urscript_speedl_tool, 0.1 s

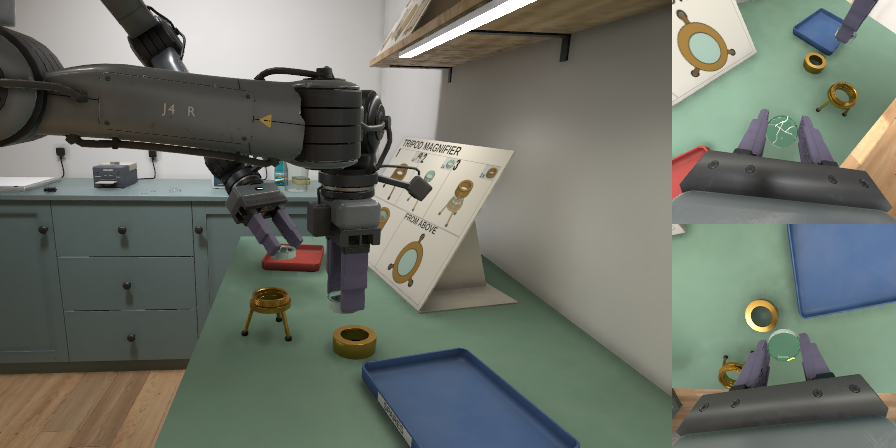R 17 218 547, 1 100 0, 31 0 -95, 43. L -86 224 790, 57 64 -51, -66 0 -75, 43. Base. Camera 317, 1 23 97, 100 -2 0

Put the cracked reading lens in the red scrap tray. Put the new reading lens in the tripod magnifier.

speedl(in_tool([-0.125, -0.191, -0.033, 0.00, 0.00, 0.00]), a=5) # right
rq_move(157) # right
speedl(in_tool([-0.111, -0.165, -0.096, 0.00, 0.00, 0.00]), a=5) # left
rq_move(157) # left
set_base([0.000, 0.000, 0.00])
